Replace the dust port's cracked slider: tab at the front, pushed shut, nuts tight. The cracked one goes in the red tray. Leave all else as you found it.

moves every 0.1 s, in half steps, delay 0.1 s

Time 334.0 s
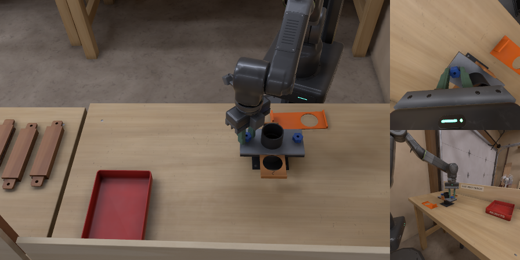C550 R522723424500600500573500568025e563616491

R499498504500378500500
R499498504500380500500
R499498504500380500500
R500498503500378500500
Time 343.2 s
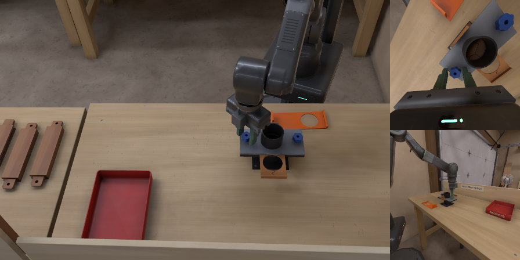C550 R522723424500600501560501420035e563616491

R502500501500616500500
R502500501498616499500
R502498501498614499500
R500498503500614500500
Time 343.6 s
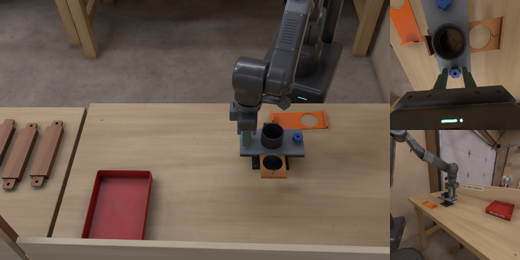C550 R522723424501600500478500402035e563616491

R500498503502616501500
R500498503500590500465
R502498501499544502500
hold
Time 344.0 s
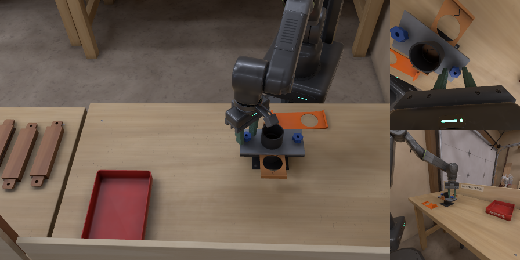C550 R522723424501600500419501441035e563616491

R502498501500500500500
hold
hold
R500500503500476500500
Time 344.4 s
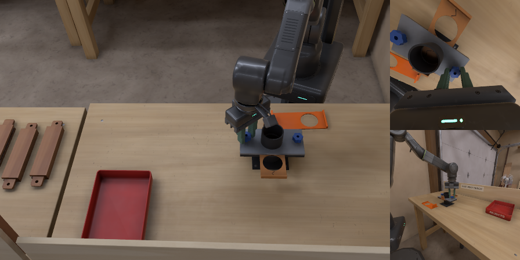C550 R522723424500600500419500442025e563616491

R500498503500432500500
R500498503500400500500
R500498503500390500500
R500498503500390500500
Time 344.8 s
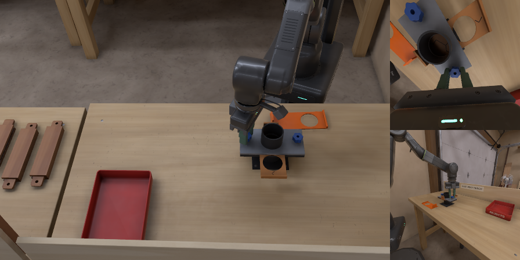C550 R522723424500600500459500409025e563616492

R500498503500390500500
R500498503500390500500
R500498503500390500500
R502498504500390500500
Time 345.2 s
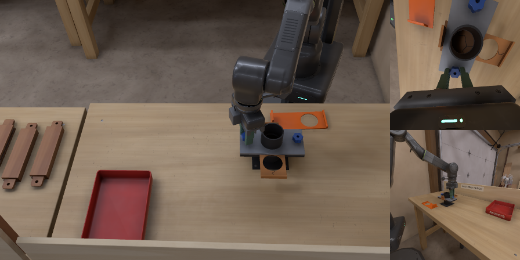C550 R522723424500600500539500408025e563616491

R502498504500390500500
R502498504500390500500
R500498503500390500500
R500498503502390501500
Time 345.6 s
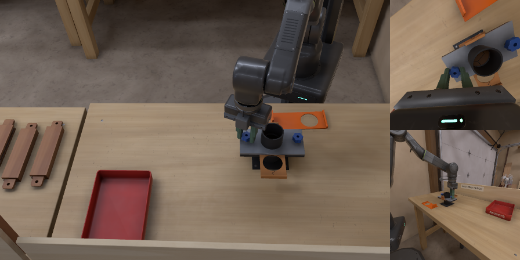C550 R522723424500600500594500465025e563616491

R499498504502390501500
R499498504500390500500
R499498504500390500500
R499498504500388500500
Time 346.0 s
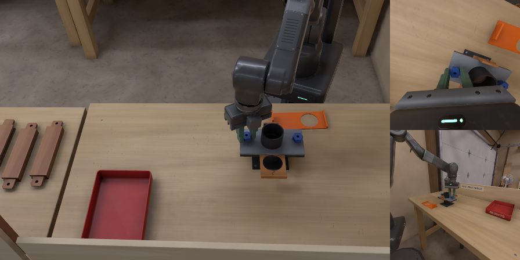C550 R522723424500600500589500545025e563616491

R499498504500388500500
R499498504500390500500
R500496503499390502500
R500494503499390502500
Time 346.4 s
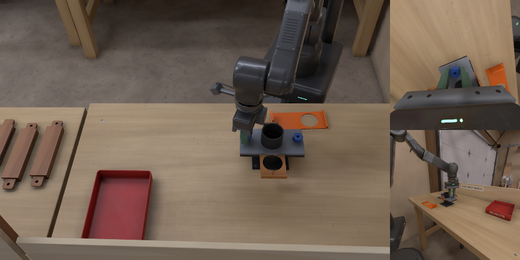C550 R522723424500600500528500596025e563616491

R500494503500390500500
R500496503500414500500
R499498502500458500500
hold
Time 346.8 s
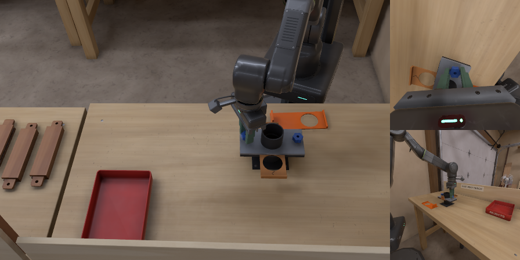C550 R522722424500600500461500592025e563616492

hold
R499486502500514500500
R496474505500532500500
R488478508500558500500
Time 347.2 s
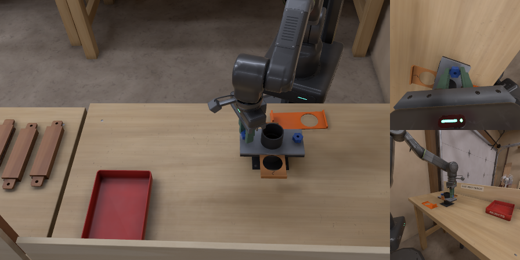C550 R521720424500600500466500594025e563615492

R479490511500584500500
R471504515500598500500
R466512515502602501500
R463520518502604501500
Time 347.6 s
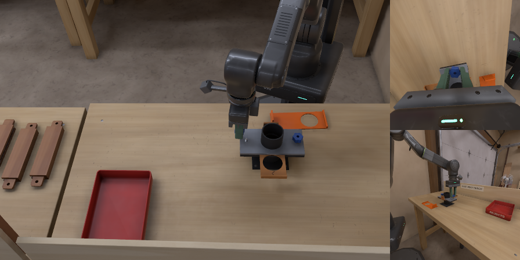C550 R516719426500600500528500596025e562615494

R463526518500604500500
R462534519500604500500
R463538518500604500500
R466544515502604501500
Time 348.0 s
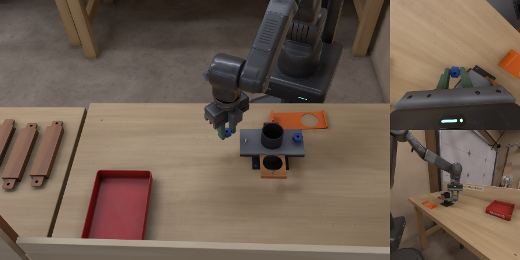C550 R508726430500600501587499549025e557617491

R470548513502600501500
R478544510499584502500
R488538508499564502500
R496532505500538500500
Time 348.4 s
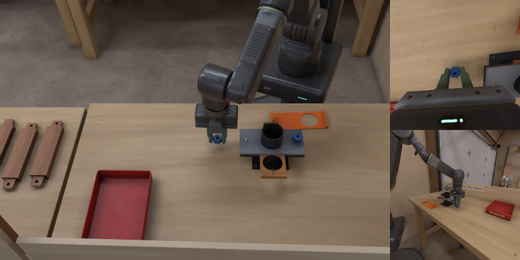C550 R502736432500600500599500484025e552620487

R500526503500514500500
R502512501
hold
R502500501500500500500
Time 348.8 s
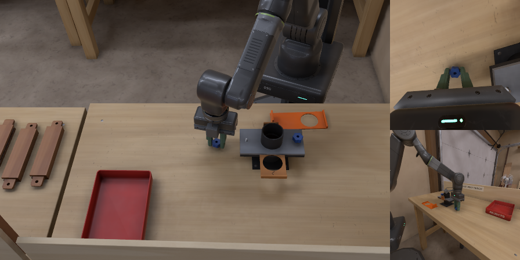C550 R502740432500600501596500473025e550622484

hold
R502500501500502500512
hold
hold
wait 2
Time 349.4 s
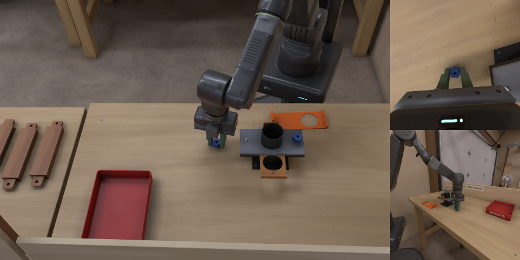C550 R502740432500600501596500472035e550622484

hold
R502494501
R502474501
R503448500500506500500
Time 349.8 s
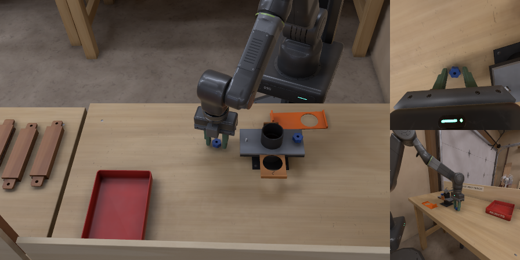C550 R502740432500600501596500472037e550622484

R518424497500528500500
R538410493500550500500
R565408490499568502500
R588418484499578502500
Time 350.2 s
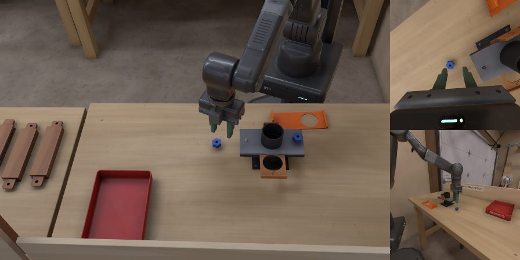C550 R507723431500600500585500448037e555617491

R605434480500584500500
R612448479501588498500
R615462478498590499500
R618474478498590499500
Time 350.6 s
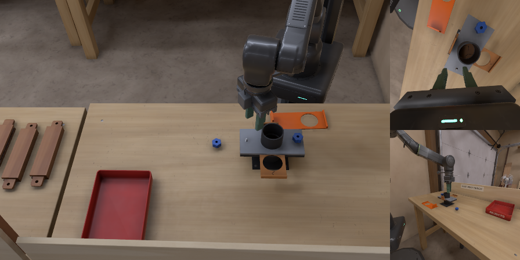C550 R530710427499600500538501408037e567612500

R612490479498590499500
R601506482500588500500
R572522488500576500500
R542530492498558499500
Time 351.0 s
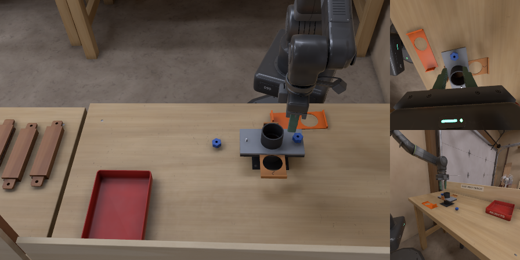C550 R552709422499600500475500403037e575610503

R515522498500532497500
hold
hold
R502498501
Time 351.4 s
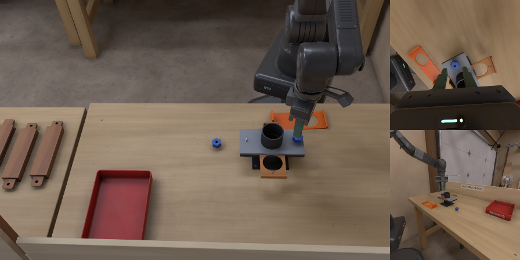C550 R556712422500600501456500410037e576611501

R502502501500500500497
R500522503498500499497
R500544503
R499550502
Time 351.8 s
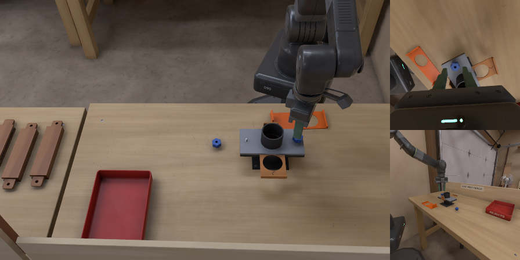C550 R556716422500600500456500410037e576611500

R499544502499498502500
R499528502
R502514501
hold
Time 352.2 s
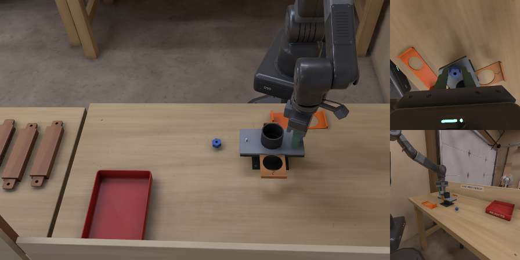C550 R556724422500600500457500410034e576613496

hold
R500498503500500500466
hold
hold
hold
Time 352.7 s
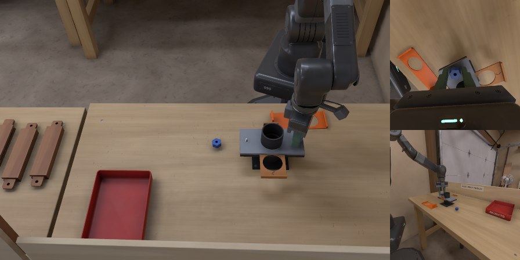C550 R556724422500600500457500410026e576613496

hold
hold
R499498502500452500500
R499498502500404500500
R499498502500382500500
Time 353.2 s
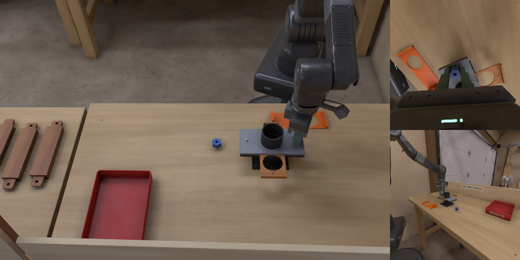C550 R556724422500600500469500405025e576613496

R499498502500380500500
R500498500500382500500
R500498500500382500500
R500498500500382500500
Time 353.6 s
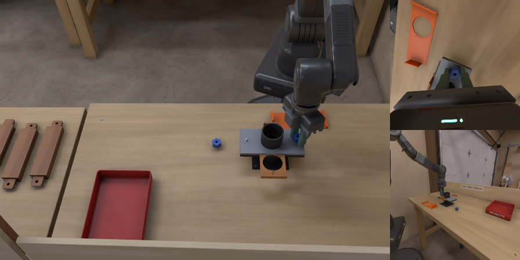C550 R556724422500600500553500415025e576613496

R500498500500382500500
R500498500500380500500
R501498498500380500500
R501498498500382500500
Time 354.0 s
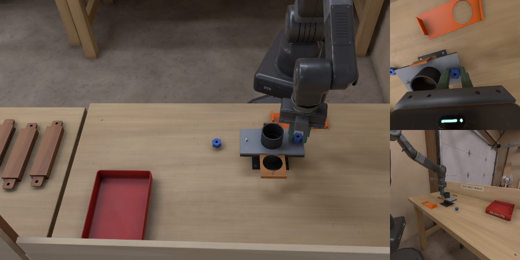C550 R556724422500600500599500487025e576613496

R501498498500382500500
R501498498500380500500
R503498500500380500500
R503498500500382500500
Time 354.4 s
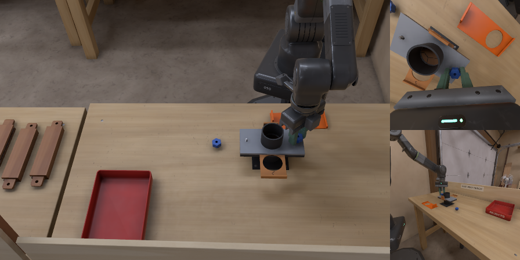C550 R555724422500600500573500568025e576613495

R503498500500382500500
R503498500500382500500
R504498501500380500500
R504498501500380500500
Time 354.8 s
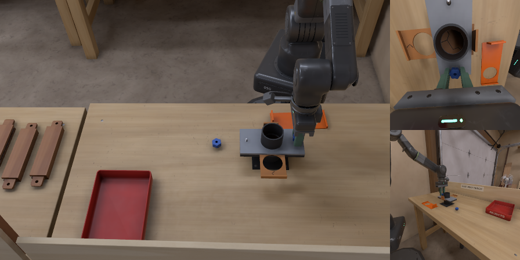C550 R555724422500600500494500600025e576613495

R504498501500382500500
R503498503500382500500
R503498503500388500510
R503498503500430500500
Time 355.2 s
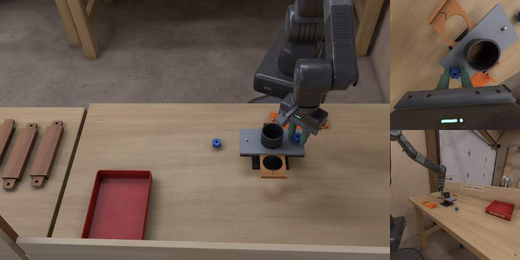C550 R555724422500600500419500559025e576613495

R503498503500474500500
hold
R500498503500508500500
R499500502500548500500
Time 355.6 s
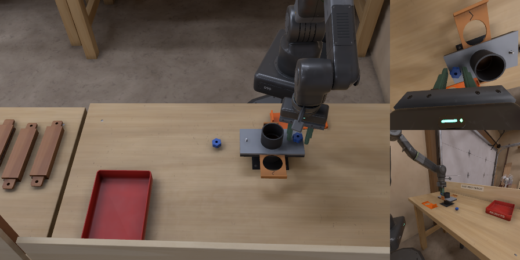C550 R556724422500600500405500531035e576613495

R499500502500590500500
R499498502500610500500
R500498503500614500500
R502498501500614500500
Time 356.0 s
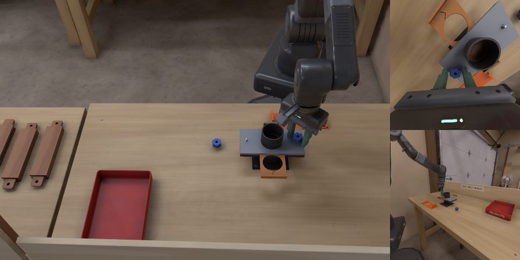C550 R556724422500600500435499576035e576613495

R502500501500614500500
R500500500500614500500
R499498502500614500500
R500498503500614500500
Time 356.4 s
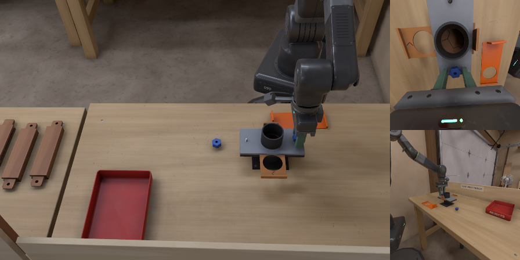C550 R556724422500600501514499599035e576613495

R500498503500612500500
R500500503500612500500
R499500502500614500500
R500498500500614500500
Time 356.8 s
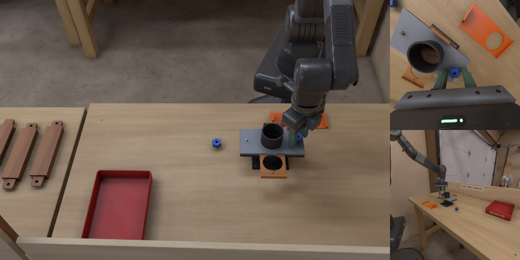C550 R556724422500600500583499556035e576613495

R500498500500614500500
R500498503500614500500
R500500503500614500500
R500498503500614500500
